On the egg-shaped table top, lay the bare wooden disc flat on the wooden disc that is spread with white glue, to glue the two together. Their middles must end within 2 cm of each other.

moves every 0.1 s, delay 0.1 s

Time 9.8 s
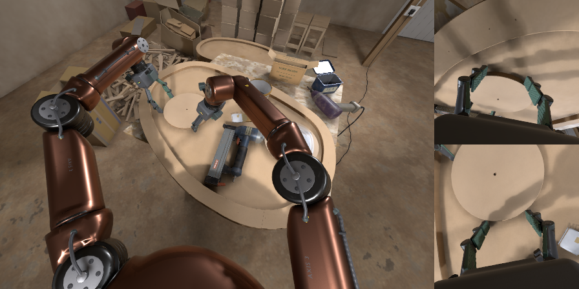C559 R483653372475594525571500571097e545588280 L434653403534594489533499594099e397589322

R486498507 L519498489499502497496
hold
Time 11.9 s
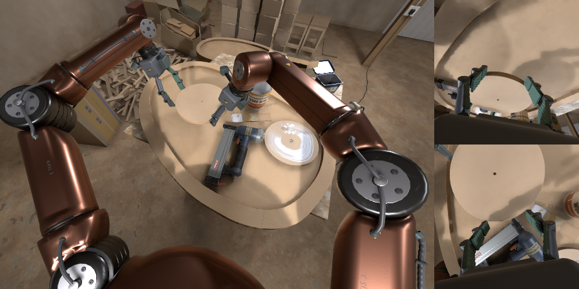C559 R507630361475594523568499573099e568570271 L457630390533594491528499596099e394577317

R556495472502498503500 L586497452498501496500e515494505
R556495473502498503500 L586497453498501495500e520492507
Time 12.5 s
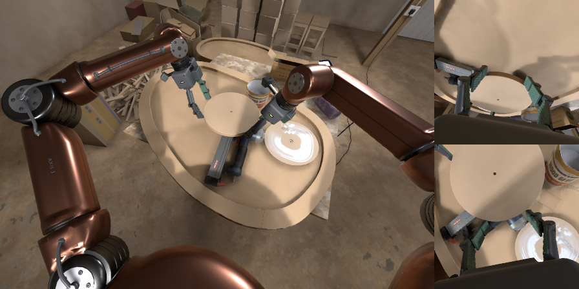C559 R539630347474594522565500576099e596566255 L488629374533594492525499597099e400574319

R558495481502497503500 L589497461499500496500
R559495482502497503500 L589497463499500496500e551492512
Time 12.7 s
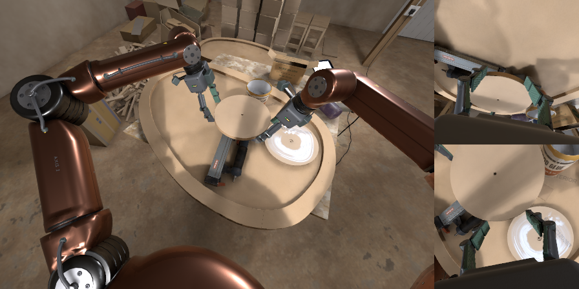C559 R550630344474594522564500577099e603567249 L498630370533594493523500597099e405573320

R559496484502497503500 L590497464499499495500e553492510
R559495485503496503500 L590496465499499495500e557493509
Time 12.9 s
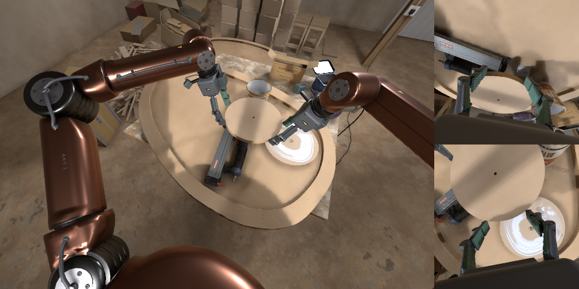C559 R561630340474594522563500578099e609569244 L509630366533594493522500598099e412572322

R559495486 L590496466499499495500e559494506
R559497486502496503500e522511475 L590497467499499495500e563495505
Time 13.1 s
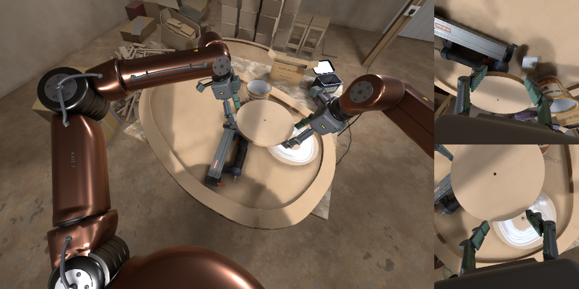C559 R572630337473594521562500579099e614570239 L520630362533594493520500598099e420570324

R557501487502496503500e519512478 L588502467499499495500e564497504
R553509488502496503500e517513482 L584509469499499495500e560501501
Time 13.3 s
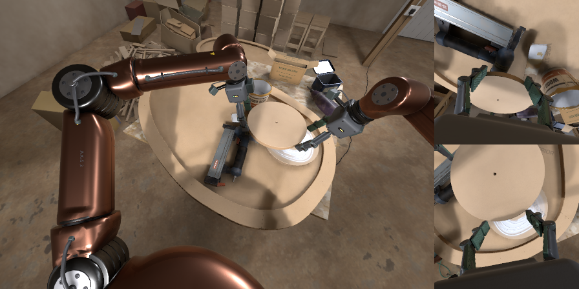C559 R584630334473594521561500579099e617572234 L531630358533594494519500598099e428569324

R538521491 L569521473
R521531496 L553531478
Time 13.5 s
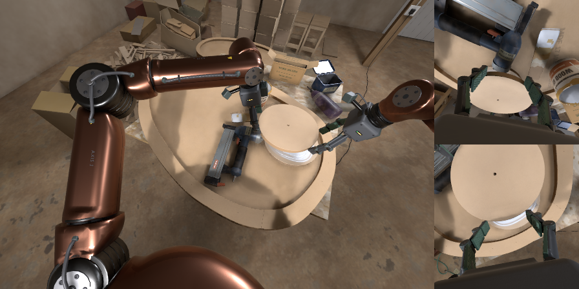C559 R595631332472594521560500580099e620573231 L542631355533594494518500598099e437569325

R503534500 L536534484
R492529503 L525529487
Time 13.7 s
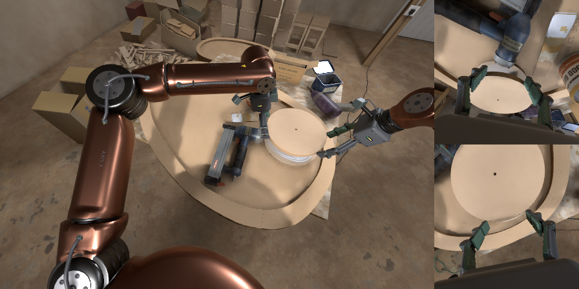C559 R602636330472594521559500581099e622576229 L549636353533594494517500598099e443570325

R486518504502498503500 L519518488
hold
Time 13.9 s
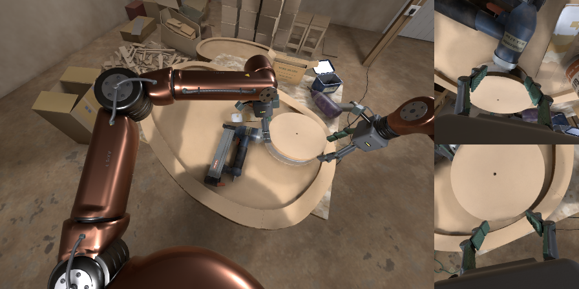C559 R604641329472594520559500581098e624579228 L551641352533594494517500598099e445573326

L515501489
L515498490499501496500
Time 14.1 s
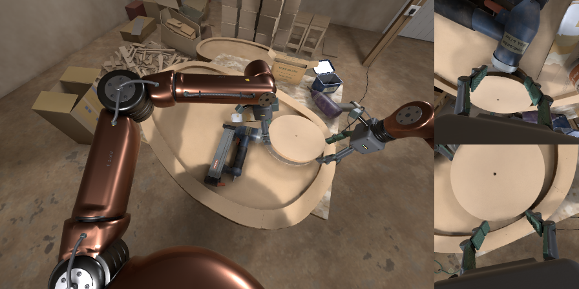C559 R605644329472594520559500581098e624580228 L552644352534594494517500599099e445574326

hold
hold
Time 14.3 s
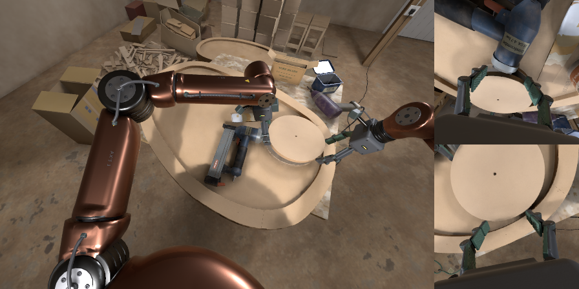C559 R605644329472594520559500581098e624580229 L552644352534594494517500599099e445574327

hold
R481498505 L514498489
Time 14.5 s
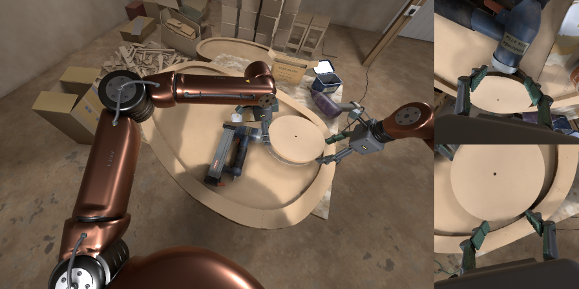C559 R605644329472594520559500581098e624580228 L552644352533594494517500599099e445574326

R481500505 L514500489
R480502504 L513502488
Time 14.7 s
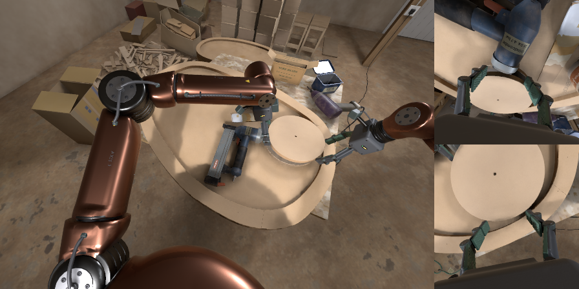C559 R605645329472594520559500581098e624580229 L552645352533594494517500599099e445574327

R480503504 L513503488
R481503504 L513503488
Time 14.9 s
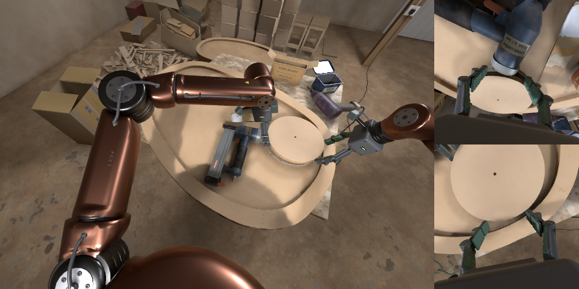C559 R604646329472594520559500581098e624580228 L551646352533594494517500599099e445575327

R481503505 L514503489
R482504505 L515503490
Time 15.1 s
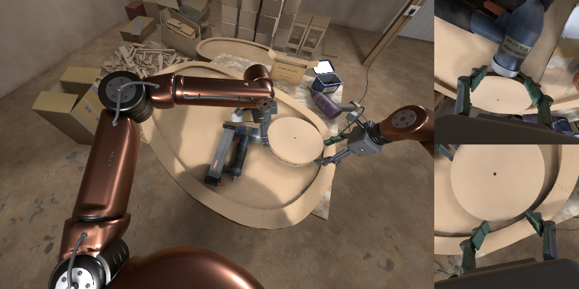C559 R604647329472594520559500581098e625581228 L551647352533594494517500599099e445575327

R482504505 L515504490e503502500
R482504505 L515504490e503502500
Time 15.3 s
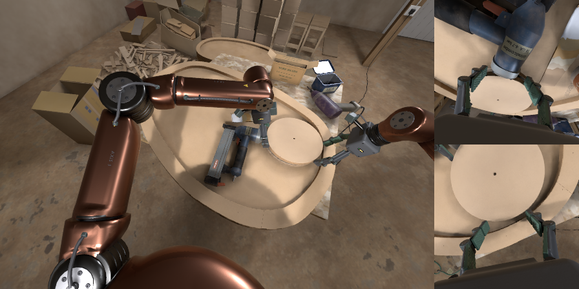C559 R604648329472594520559500581098e625581228 L551648352533594494517500599099e444576327

R482504505 L515504490e503502500
R482505506 L514505490e505504501
